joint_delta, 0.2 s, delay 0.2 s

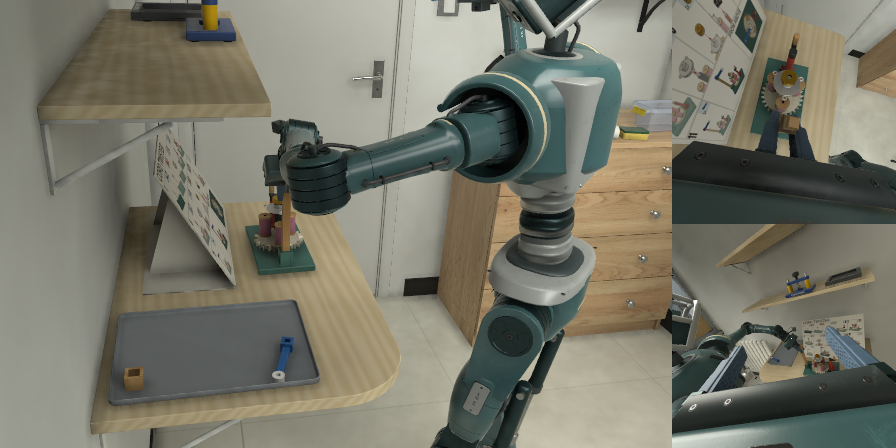R joints 47 48 20 110 -55 88 -7, 355 -270 572, 27 96 -7, 95 -28 -12, 110. L joints 73 65 -84 117 -109 49 13, 484 198 185, 44 -39 -81, -67 -75 0, 15. Torso joints 499. Base. Camera -305 1224 729, 49 -76 -43, -83 -56 4

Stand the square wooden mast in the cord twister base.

R500500499500500500500500 L482494493491480482503485 B500500500
